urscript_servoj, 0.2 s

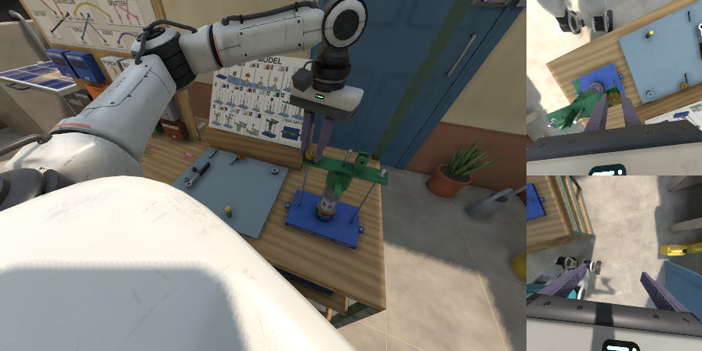R joints 147 73 -112 108 -64 115 -142, 337 -381 367, 0 0 -100, 0 -100 0, 128. L joints 103 46 -88 96 100 -100 -121, 476 232 253, 0 0 -100, -13 99 0, 28. Torso joints 359. Base. Head 45 46. Camera 127 57 550, 50 49 -71, 70 -71 0
servoj([2.5625, 1.2758, -1.9613, 1.8925, -1.1129, 2.0120, -2.4760]) # right
rq_move(0) # right
servoj([1.7942, 0.7945, -1.5355, 1.6669, 1.7463, -1.7481, -2.1191]) # left
rq_move(198) # left
set_torso([0.359])
set_base([0.000, 0.000, 0.0000])
set_head([0.7804, 0.7942])

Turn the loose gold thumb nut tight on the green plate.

servoj([1.7921, 0.7915, -1.5331, 1.6645, 1.7441, -1.7491, -2.1461]) # left
rq_move(175) # left
set_base([0.000, 0.000, -0.0002])
